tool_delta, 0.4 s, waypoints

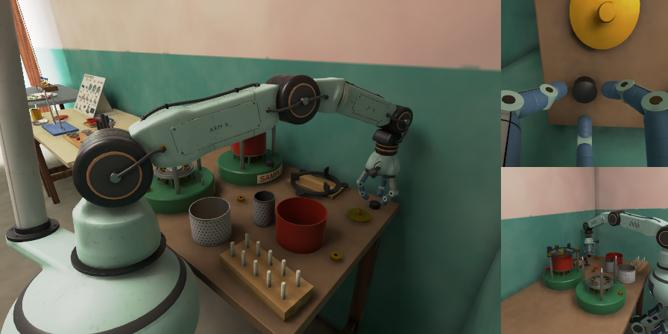R 389 465 755, 0 100 -1, -33 0 94, 43, tips 0 -30 146, 25 15 147, -25 15 147. Base. Camera 506, -1 43 90, 100 2 0

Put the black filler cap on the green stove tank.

R500500522500500498487t500506500i494496500m506496500 B500500500
